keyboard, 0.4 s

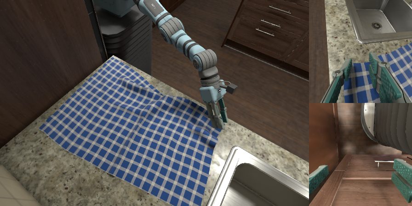R -544 879 1010, 0 100 0, 82 0 -57, 120. L 266 563 282, 36 69 -63, -75 -19 -64, 36. Camera 1527, 3 85 53, 100 -3 0

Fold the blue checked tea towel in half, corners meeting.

L> f3
